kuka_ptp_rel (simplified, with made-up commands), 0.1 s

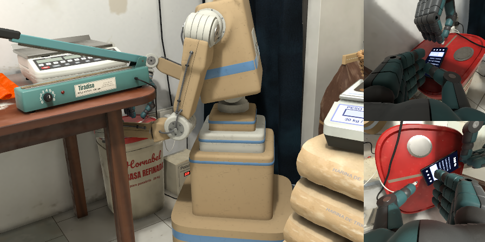R joints 14 23 117 35 -98 -24, 502 -241 509, 27 25 -93, 69 62 37, 47, tips 0 -38 181, 43 35 184, 14 35 184, -14 35 184, -43 35 184. L joints 23 -2 77 70 -70 -19, 556 -77 500, 21 -93 -29, -92 -9 -38, 0, tips 0 11 179, 43 -8 183, 14 -8 183, -14 -8 183, -43 -8 183. Torso joints 221. Camera -139 1586 1120, 21 -92 -33, -98 -20 -5

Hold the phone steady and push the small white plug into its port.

R: PTP_REL {A1 0.49, A2 0.92, A3 -0.89, A4 2.08, A5 0.11, A6 -3.35}
R: GRIP(56.6)
R: SET_thumb({thumb_x 0.0, thumb_y -2.8, thumb_z -1.0})
R: SET_index({index_x 0.0, index_y 2.6, index_z -0.5})
R: SET_middle({middle_x 0.0, middle_y 2.6, middle_z -0.5})
R: SET_ring({ring_x 0.0, ring_y 2.6, ring_z -0.5})
R: SET_little({little_x 0.0, little_y 2.6, little_z -0.5})
L: SET_thumb({thumb_x 0.0, thumb_y -2.4, thumb_z -0.6})
L: SET_middle({middle_x 0.0, middle_y 1.0, middle_z 0.0})
L: SET_ring({ring_x 0.0, ring_y 1.0, ring_z 0.0})
